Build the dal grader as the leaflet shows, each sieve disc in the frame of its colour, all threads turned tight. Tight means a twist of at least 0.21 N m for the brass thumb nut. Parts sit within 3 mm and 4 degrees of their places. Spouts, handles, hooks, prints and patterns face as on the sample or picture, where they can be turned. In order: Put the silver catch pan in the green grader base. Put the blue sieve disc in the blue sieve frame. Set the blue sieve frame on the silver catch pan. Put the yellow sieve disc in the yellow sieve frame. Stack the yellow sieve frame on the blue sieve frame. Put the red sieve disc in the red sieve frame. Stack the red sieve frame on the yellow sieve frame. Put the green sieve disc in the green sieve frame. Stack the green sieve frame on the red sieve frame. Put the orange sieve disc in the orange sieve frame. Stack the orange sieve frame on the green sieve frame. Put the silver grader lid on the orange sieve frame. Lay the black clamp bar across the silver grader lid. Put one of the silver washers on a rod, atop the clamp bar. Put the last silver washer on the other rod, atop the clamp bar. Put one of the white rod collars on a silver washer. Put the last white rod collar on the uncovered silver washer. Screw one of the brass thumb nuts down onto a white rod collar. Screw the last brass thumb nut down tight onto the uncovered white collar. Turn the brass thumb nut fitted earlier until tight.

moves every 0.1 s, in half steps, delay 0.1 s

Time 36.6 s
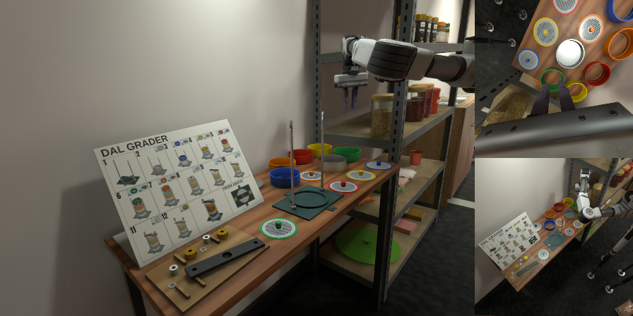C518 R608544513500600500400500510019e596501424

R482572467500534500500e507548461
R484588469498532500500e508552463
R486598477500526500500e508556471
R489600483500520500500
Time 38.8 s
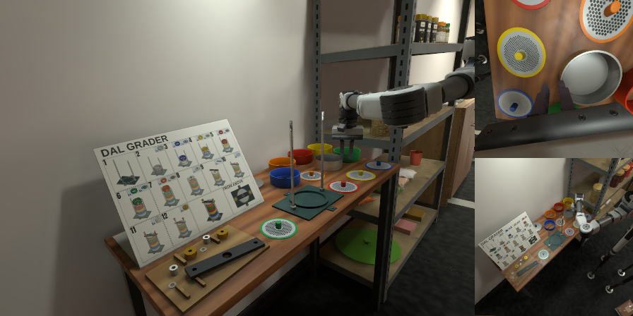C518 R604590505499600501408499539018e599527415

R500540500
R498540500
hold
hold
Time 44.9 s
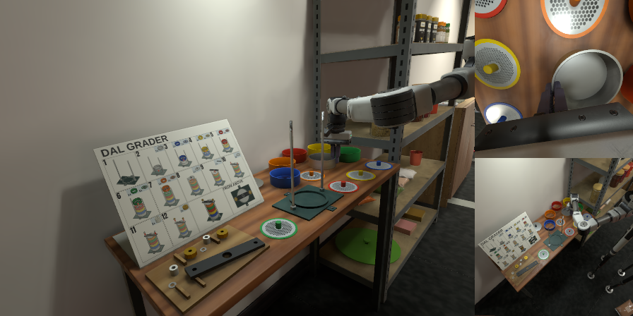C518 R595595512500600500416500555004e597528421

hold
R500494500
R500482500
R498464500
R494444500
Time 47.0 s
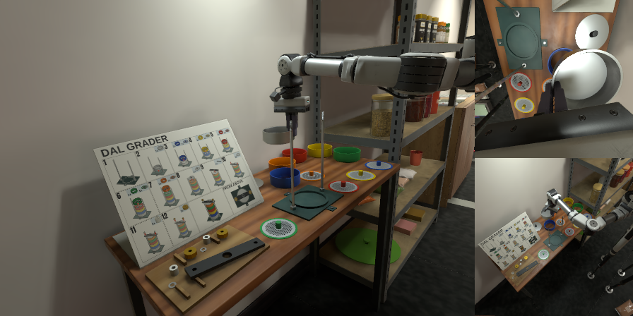C518 R545553472500600500418500558004e604507404

R528470406e550486431
R538472407500500498500e554490432
R542480407500502498500
R544492409
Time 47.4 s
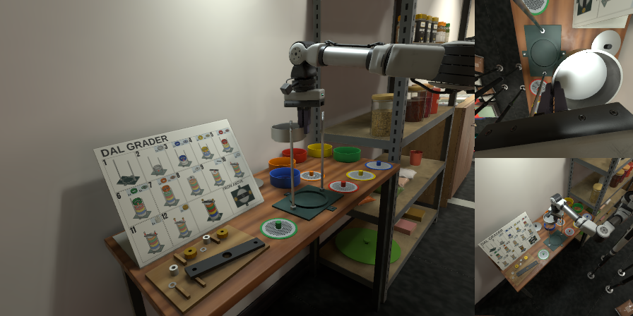C518 R552547451500600500419500558004e616505389

R543516417e564516438
R537546427e557530448
R527574448e546542461
R514594471e528548476
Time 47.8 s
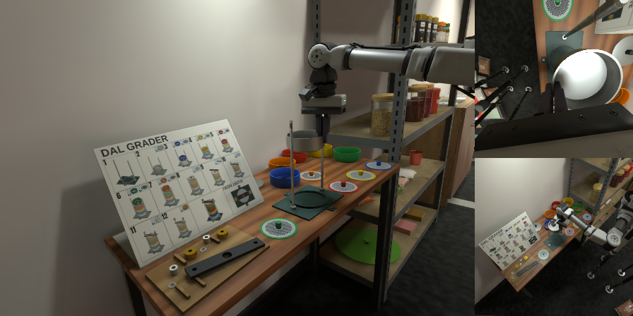C518 R560556436500600501419500559004e628512378

R505602488
R502602496
R500594500e508544497
R500582500
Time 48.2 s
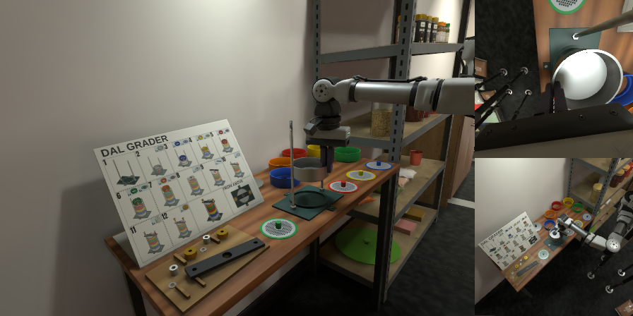C518 R560578435501600501419500559004e630523377

R500562500
R500542500
R500522500
R500508500500502500500
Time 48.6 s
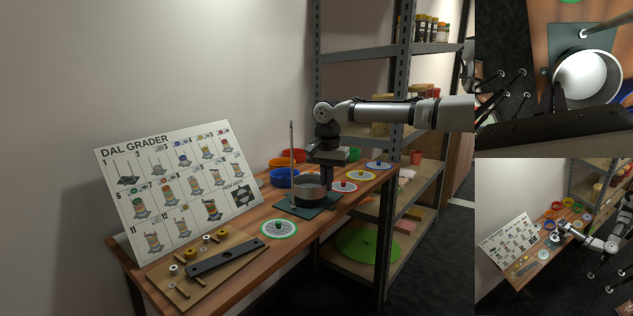C518 R560588435500600501419500558004e631528377

hold
hold
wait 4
R500500500500500502500
R498504502
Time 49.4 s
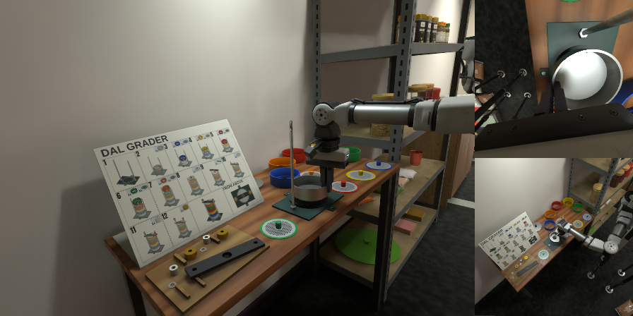C518 R560588435500600500419500559004e631528377

R496506504
R496508502
R498510502
R498510500
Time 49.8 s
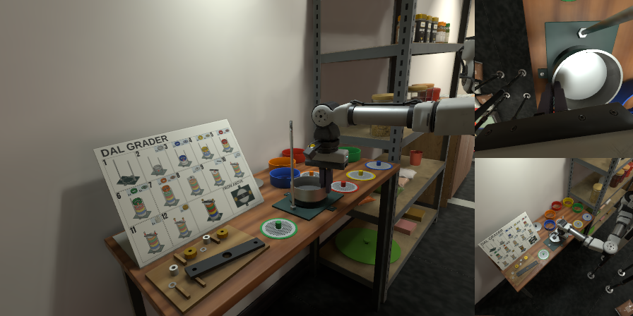C518 R560590435500600500419500559004e630529378

R500508500
R500508500
R500510500
R500510500
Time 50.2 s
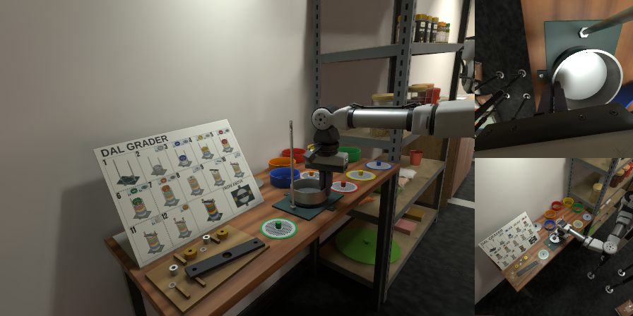C518 R560592435500600500419500559004e630530378

R500506500
R500502500
hold
hold
R500502500498500500515
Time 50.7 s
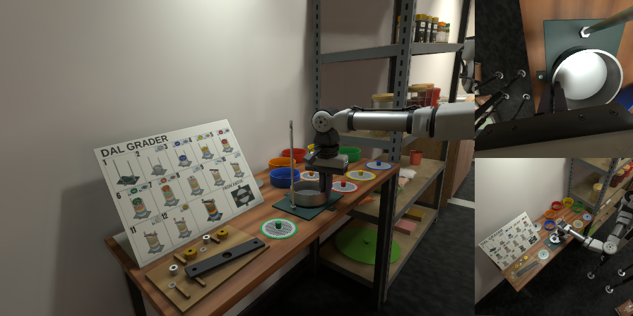C518 R560593435499600500419499559004e631531378

hold
hold
hold
hold
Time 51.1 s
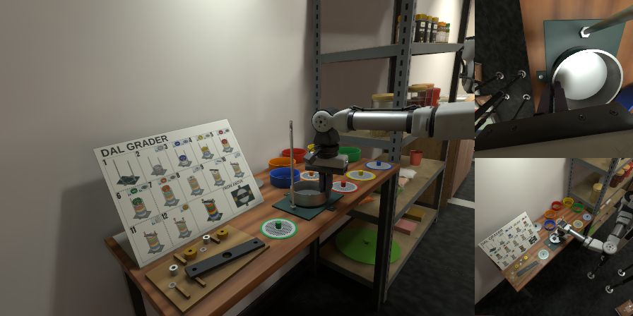C518 R560594435499600500419500559018e630531378

hold
R500494500
R500484500
R500466500e500478496
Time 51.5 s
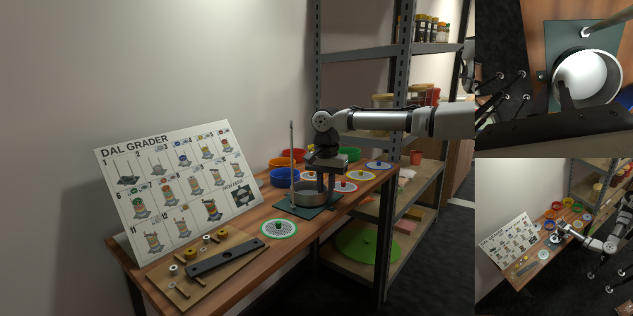C518 R560592435499600499419500559019e630530378

R500448500e498470496
R500430500e498464496
R500416502e498458496
R500406500e496450498
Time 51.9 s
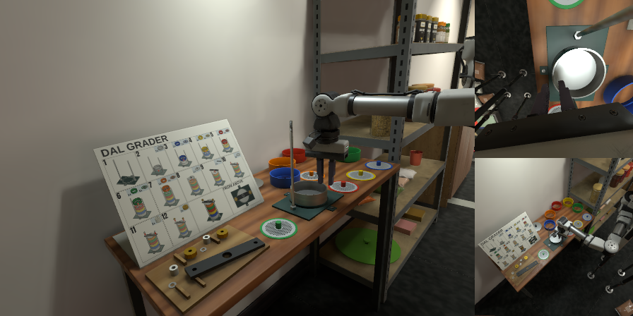C518 R560578435499600499419500559019e630522377

R500402500
R498400500502498500500
R498402502e492450507
R500402500e496438506
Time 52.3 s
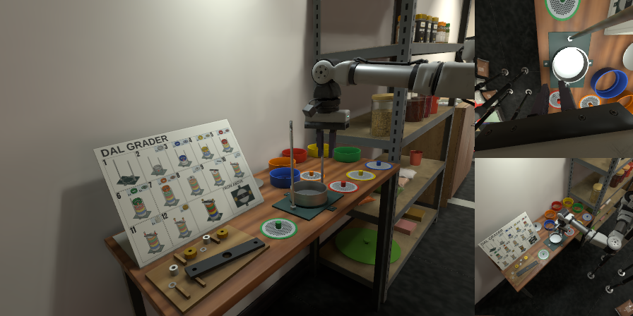C518 R559556435499600500419499558019e629511378

R502402500e503418508
R500402500e505414512
R500402500e509410515
R500410500e507424518
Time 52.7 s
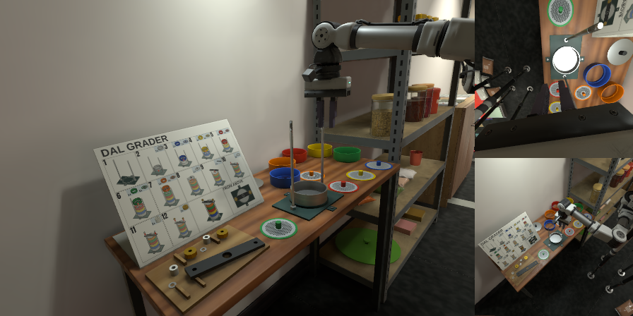C518 R560535435499600500419500559019e630493380

R500424500e503448516
R500442500e499470512
R500462500e499482508
R500478500
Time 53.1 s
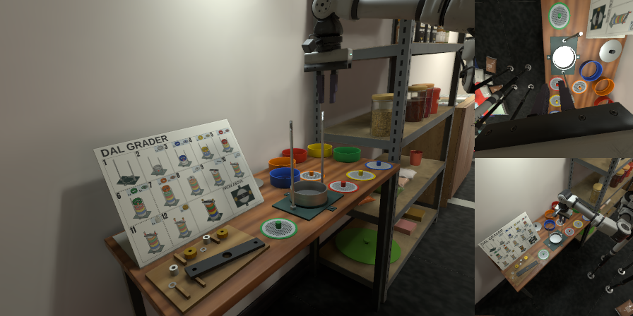C518 R560522435499600500419500559019e630485382

hold
hold
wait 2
B501499500
B507494500
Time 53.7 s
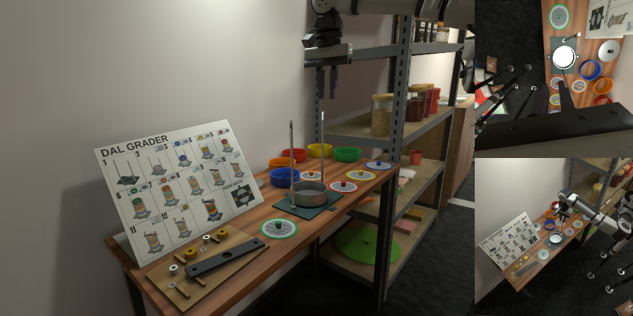C518 R560521435499600500419500559019e630485383

B516486499
B524480499
B524480499
B516486500
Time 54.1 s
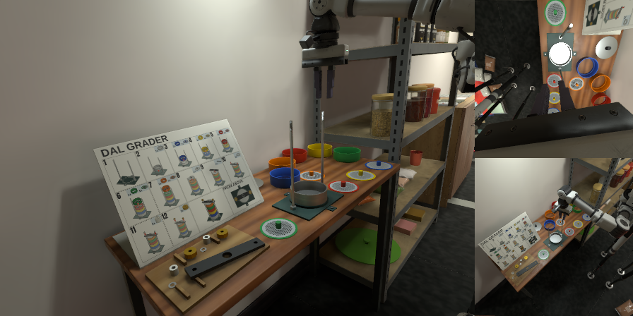C518 R559521445499600500419500559019e630485394

B505493500
B500494500
B499488500
B501479500
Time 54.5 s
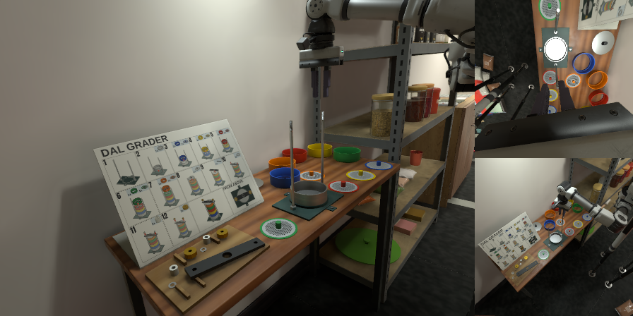C518 R561521449500600500419500559019e632485398

B502472500
B503467499
B503463499
B503461500
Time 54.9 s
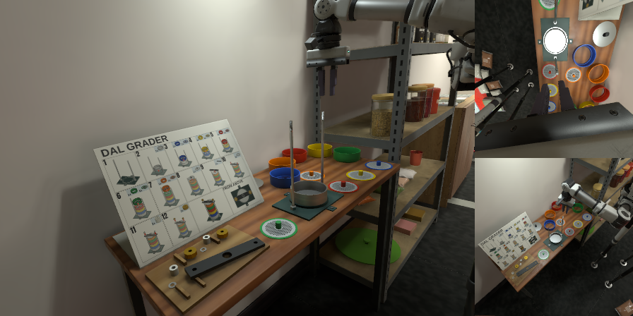C518 R569521459500600500419500559019e641485408

B503460500
B503462500
B502464500
B502468500
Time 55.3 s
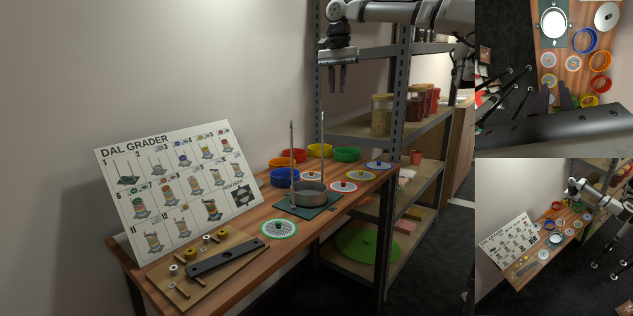C518 R581521472499600500419500559019e653485420

B502473499
B502479499
B501485500
hold
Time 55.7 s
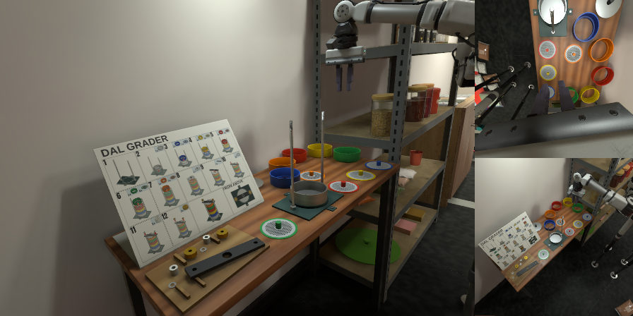C518 R589521480499600500419500559019e660485427

hold
hold
hold
hold
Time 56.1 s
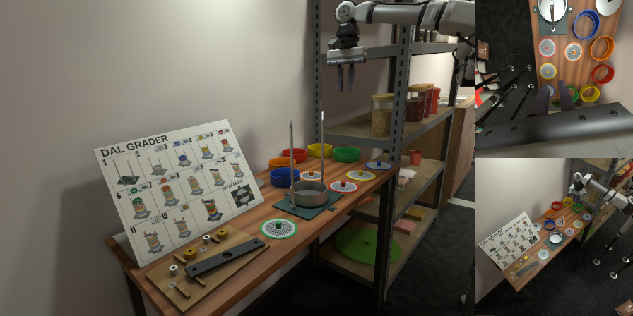C518 R589521480500600500419500559019e660485427

hold
hold
R508508503500498500515
R519518511500494500500
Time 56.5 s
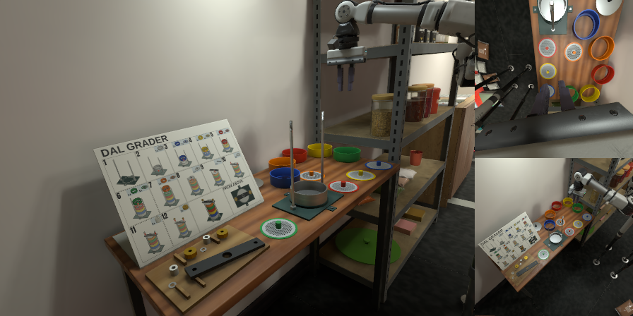C518 R590521480499600500419500559019e660485427

R531532518500490500500
R544546523500486500500e519510483
R556558530500484500500e523512480
R566566536500482500500e521518481
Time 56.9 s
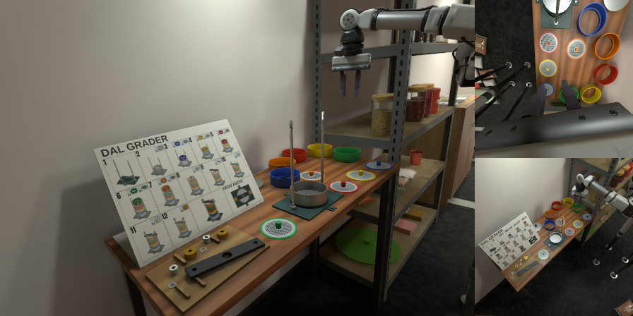C518 R598529484499600500414500552034e664487423

R569570538502480500500e519522481
R569572538502478498500e515516485
R569570540500480498500e509514489
R569572540500480500500e505516492
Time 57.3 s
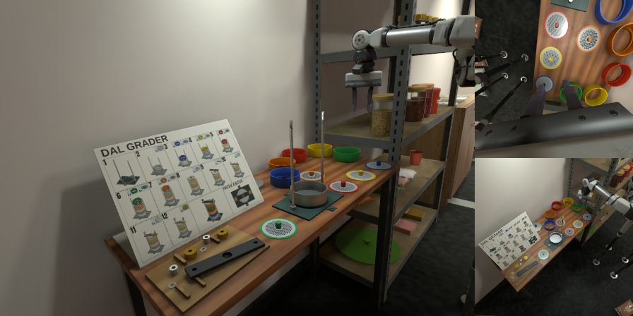C518 R613544493500600500408500538034e667491420

R569572538502480500500e502518496
R566574536502480500500e498520496
R560580532500482500500e488522503
R552586529500484498500e480528505
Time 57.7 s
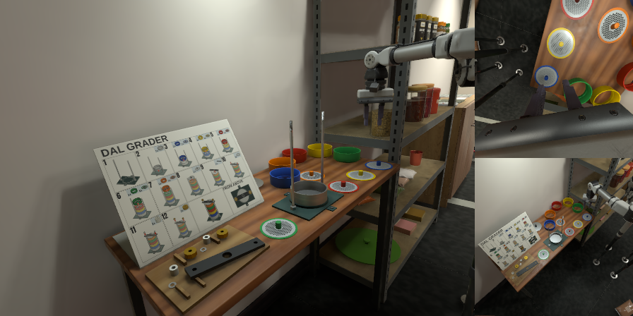C518 R628561501499600500403499524034e667495419

R542594523500488498500e476538506
R533596518500490500500e476546506
R523588513e478546507
R512576507500496500500e484542503
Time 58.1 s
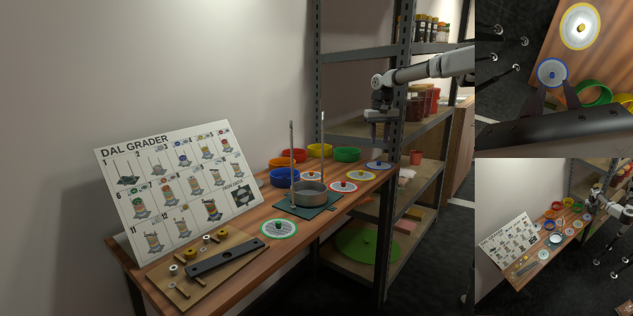C518 R636581505500600500401500515034e662504421

R504556502e490528501
R502534500
R500516500
hold
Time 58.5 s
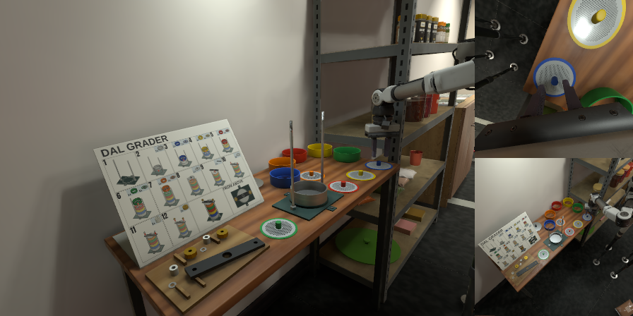C518 R637591506500600500401500514034e660509421

R500500500
hold
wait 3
R500506502
R498514502
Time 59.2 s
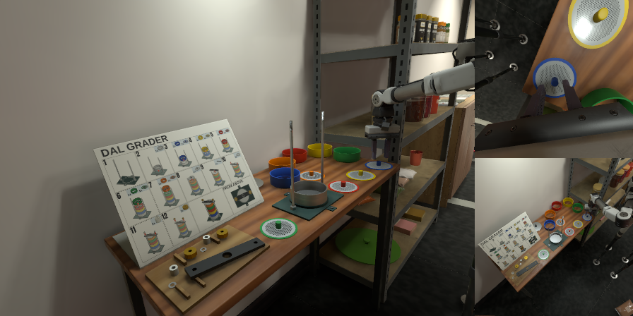C518 R637592506500600500401500514034e660509422

R498524502
R498530502
R500526502
R500518500
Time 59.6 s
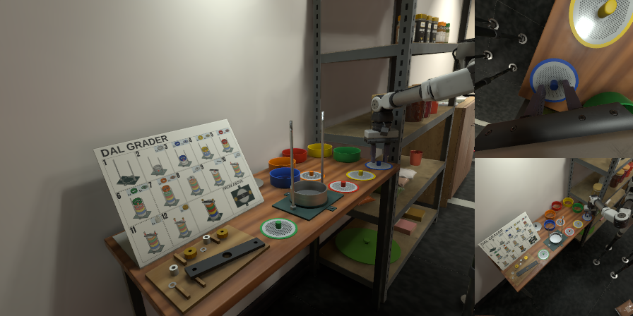C518 R637598507500600500401500514034e658513422

R500510498
hold
R500500500
hold
R500500500500502500466
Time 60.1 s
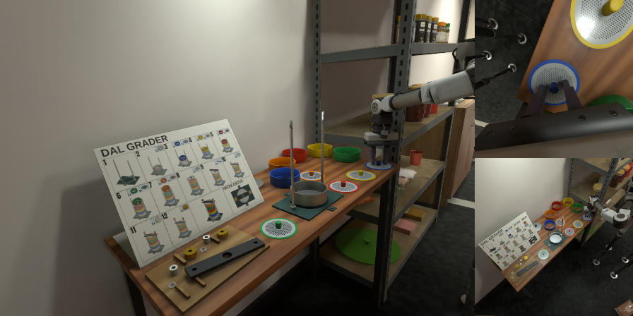C518 R637599507500600500401500514034e658514422

hold
hold
hold
hold
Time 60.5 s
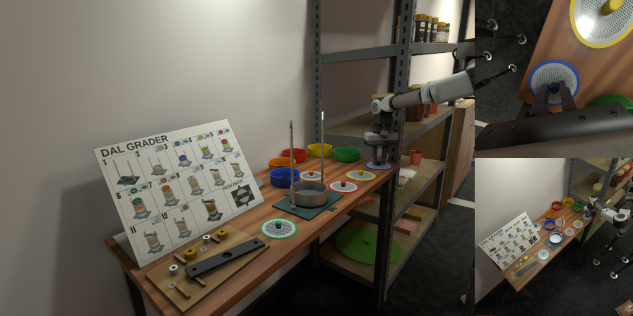C518 R637599506500600500401500515015e658514422

hold
R500498500
R500488500
R498476500
R484466495
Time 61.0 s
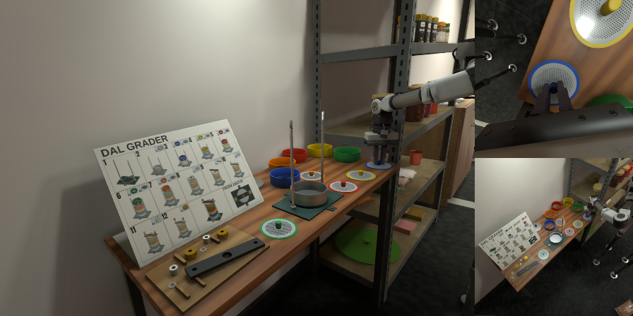C518 R637597507500600500401500515015e658512422

R463462490
R437470484
R412480478
R402486476
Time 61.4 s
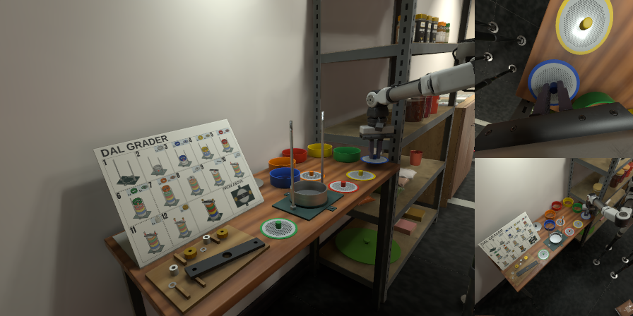C518 R627590504500600500401500515015e658509422

R402488474e483494513
R402490474e479494515
R400490475e475500520
R400490475e473504522
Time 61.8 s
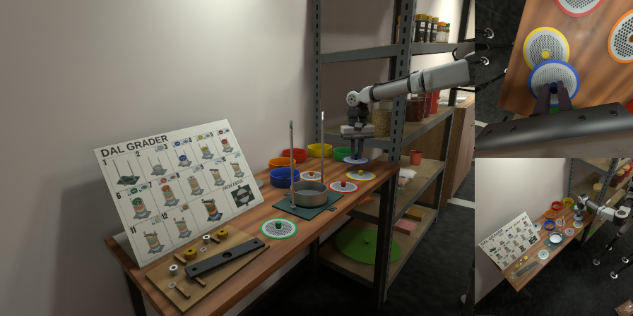C518 R605588499501600500401501515015e654508426

R402488474e470506526
R402486474e470504528
R402490474e462504537
R400490475e462506539
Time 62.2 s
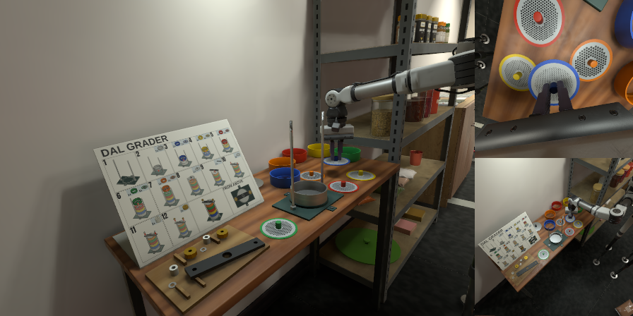C518 R583586493501600500401501515015e646510433

R400488476e459506545
R402490474e459510549
R402488474e456508557
R402488476e454512565
